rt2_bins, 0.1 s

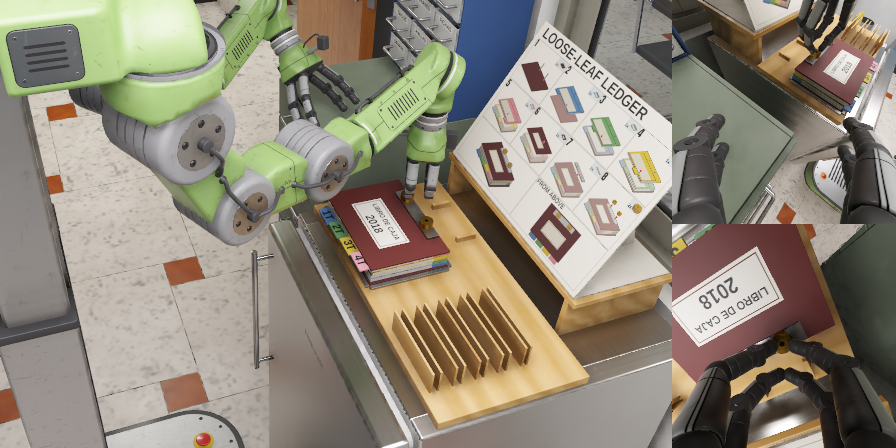R 573 54 90, -1 1 -100, 45 89 0, 10, tips 19 -14 145, 18 13 146, -18 6 146, -18 -6 146. L 488 300 120, 35 -64 -69, -81 -58 12, 126, tips 18 74 147, 18 -74 147, -18 -74 147, -18 74 147. Base. Camera -52 -977 1015, 31 69 -65, 93 -37 5

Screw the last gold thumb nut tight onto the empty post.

0 128 127 126 128 127 124 255 128 129 127 128 127 127 128 127 127 128 130 127 128 128 128 128 128 128 0 128 128 128 128 128 128 128 128 128 128 128 128 128 128 128
